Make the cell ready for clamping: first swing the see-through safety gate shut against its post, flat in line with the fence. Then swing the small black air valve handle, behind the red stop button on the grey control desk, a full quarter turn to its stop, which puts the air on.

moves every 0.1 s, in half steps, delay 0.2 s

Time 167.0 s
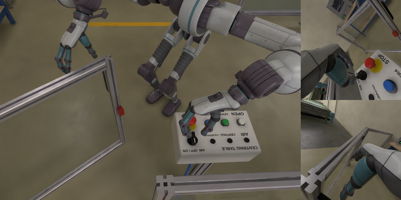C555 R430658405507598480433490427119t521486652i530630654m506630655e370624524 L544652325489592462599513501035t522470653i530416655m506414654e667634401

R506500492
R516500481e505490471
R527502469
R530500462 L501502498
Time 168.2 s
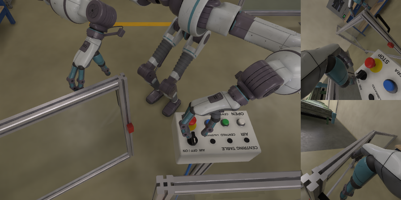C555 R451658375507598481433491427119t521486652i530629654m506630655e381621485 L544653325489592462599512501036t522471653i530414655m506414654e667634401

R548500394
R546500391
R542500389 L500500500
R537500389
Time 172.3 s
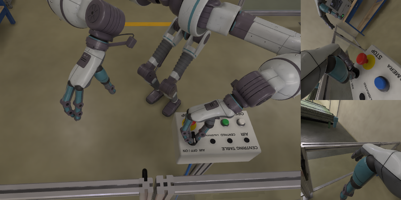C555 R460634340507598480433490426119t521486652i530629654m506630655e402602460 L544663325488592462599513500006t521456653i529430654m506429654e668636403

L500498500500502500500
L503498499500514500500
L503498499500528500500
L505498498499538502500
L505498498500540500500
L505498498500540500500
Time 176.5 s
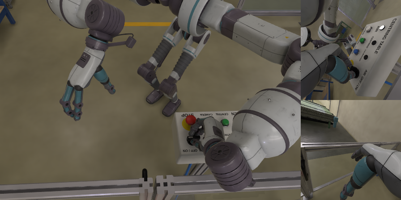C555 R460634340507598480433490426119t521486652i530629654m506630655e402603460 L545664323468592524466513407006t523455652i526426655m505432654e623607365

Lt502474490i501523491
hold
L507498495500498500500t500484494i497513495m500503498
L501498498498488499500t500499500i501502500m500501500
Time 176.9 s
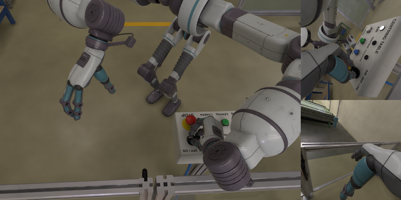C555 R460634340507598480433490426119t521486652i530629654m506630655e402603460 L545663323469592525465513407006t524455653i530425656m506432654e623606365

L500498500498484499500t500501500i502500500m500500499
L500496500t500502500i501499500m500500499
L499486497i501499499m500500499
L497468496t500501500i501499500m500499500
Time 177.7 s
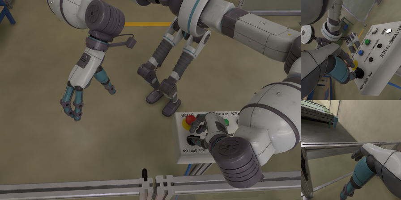C555 R460634339507598481433490426119t521486652i530629654m506630655e403603460 L544654324464592517477509403016t524460653i533421656m506427654e629606368

L502424546480476521500t499507500i497497499m500492500
L500430554480476521500t499510500i499493499m500490500
L499440555482478518500t499511500i499490500m500489500
L499454555485482517500t500511500i500489500m500489500
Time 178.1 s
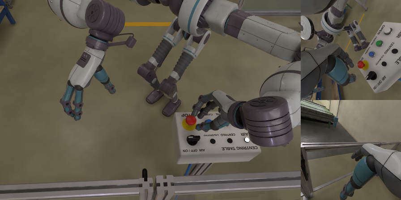C555 R460634340507598480433490426119t521486652i530629654m506630655e402603460 L544637331450587496493492401030t522468653i530417655m506417654e643616376

L499466547488486514500t500511500i500489500m500489500
L498478535493490510500t500509500i500492500m500491500
L500488522496494507500t500505500
L499496511
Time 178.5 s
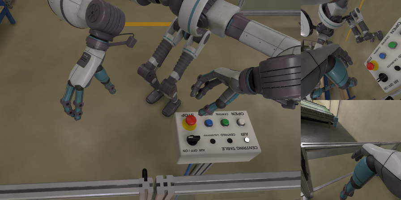C555 R460634340507598480433490426119t521486652i530629654m506630655e402603460 L544629340444580482506482402057t521481653i530404655m506404654e650627381

hold
hold
hold
hold
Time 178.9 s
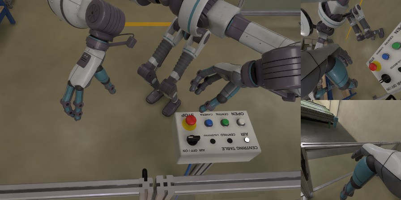C555 R460634340507598480433490426119t521486652i530629654m506630655e402603460 L544629342442579481507481402060t521483653i530402655m506402654e651629382

hold
hold
hold
hold
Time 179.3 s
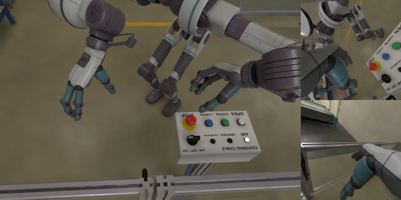C555 R460634340507598480433490426119t521486652i530629654m506630655e402603460 L544629342442579481507481402060t521483653i530402655m506402654e651629382

hold
hold
hold
hold
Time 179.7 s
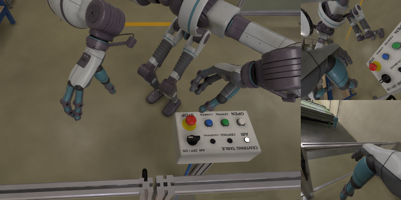C555 R460634340507598480433490426119t521486652i530629654m506630655e402603460 L544629342442579481507481402060t521483653i530402655m506402654e651629382

done
